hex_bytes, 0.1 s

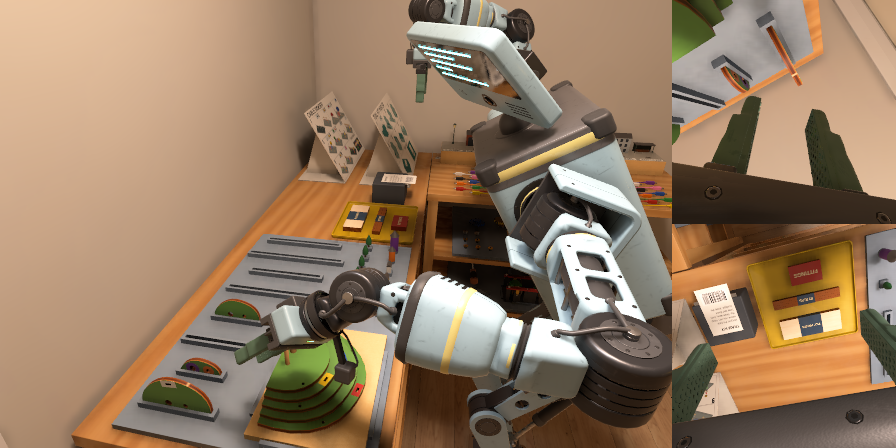R 230 240 1247, 0 100 0, -23 0 -97, 110. L -138 488 514, -79 60 9, -51 -57 -64, 36. Base. Camera 635, -1 46 89, 100 2 0

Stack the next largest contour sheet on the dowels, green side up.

8008008008008008000007D983087C83C88F744ACC800800800
